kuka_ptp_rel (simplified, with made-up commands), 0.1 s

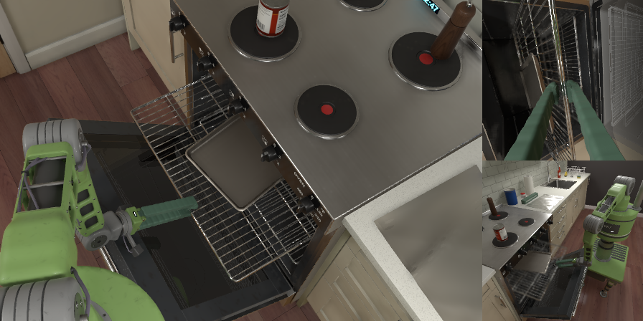R joints 14 108 83 -116 63 101, 444 -356 0, 10 -85 -51, -6 51 -86, 17. Torso joints 118. Camera -156 -156 1498, 40 -24 -88, -41 -91 6

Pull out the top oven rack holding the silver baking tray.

PTP_REL {A1 -0.14, A2 0.00, A3 0.00, A4 0.12, A5 -0.03, A6 0.02}
GRIP(40.1)
